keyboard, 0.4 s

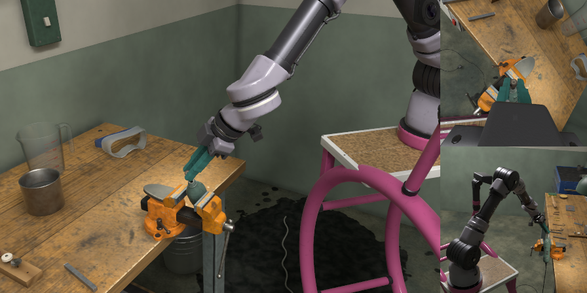R -68 475 792, -54 82 20, -21 -36 91, 13. Camera 1515, 0 46 89, 100 0 0

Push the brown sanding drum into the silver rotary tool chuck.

> d1 f3 w2 x13
